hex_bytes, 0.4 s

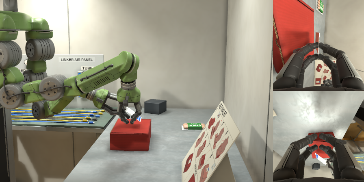R -30 351 1347, 2 94 34, -99 -2 10, 4, tips 18 -10 146, 18 9 147, -18 9 146, -18 -10 147. L -66 360 1567, 90 44 5, 44 -90 -4, 0, tips 19 6 146, 18 -5 147, -18 -7 145, -18 5 146. Base. Camera 531, 0 17 98, 100 1 0

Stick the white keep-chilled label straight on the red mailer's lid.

80A80C7F88077FE7FDF898008008008008008008008008008008008007F68017F2800800800FFF8008008008008008008008008008008008007F97FE7FF
